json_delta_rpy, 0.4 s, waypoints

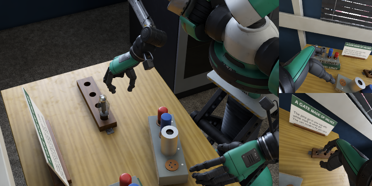R 450 -164 182, -1 1 -100, 81 -59 -1, 38, tips 15 21 125, 24 73 125, 6 73 125, -10 40 66, -21 39 60. L 466 254 259, 20 -71 -68, -98 -18 -10, 96, tips 15 12 123, 21 -106 124, 4 -106 125, -13 -107 122, -28 -104 102. Base. Camera 974 650 1080, -43 -58 -69, -81 59 0

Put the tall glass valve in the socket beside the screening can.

{"right": {"position": {"x": 44.9, "y": -51.1, "z": -28.1}, "rotation": {"roll": -0.3, "pitch": -0.4, "yaw": 0.7}, "thumb": {"thumb_x": 0.1, "thumb_y": 0.0, "thumb_z": 0.0}, "index": {"index_x": -0.1, "index_y": -0.2, "index_z": 0.0}, "middle": {"middle_x": 0.2, "middle_y": 0.6, "middle_z": 0.3}, "ring": {"ring_x": 0.0, "ring_y": 0.1, "ring_z": 0.4}, "little": {"little_x": 0.5, "little_y": 0.0, "little_z": -0.4}}, "left": {"position": {"x": 0.2, "y": 0.4, "z": 0.1}}}
